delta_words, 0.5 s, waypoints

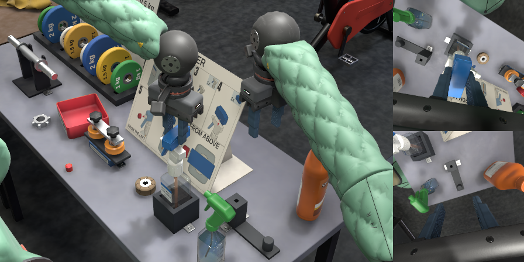R 147 697 860, 0 100 0, 82 0 58, 50. L -39 758 900, -2 100 1, -82 -2 57, 26. Camera 1028, 1 64 77, 100 -1 0

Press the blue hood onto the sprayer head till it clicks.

R away 1 L away 1 tipaway 1 ccw 58 close 25
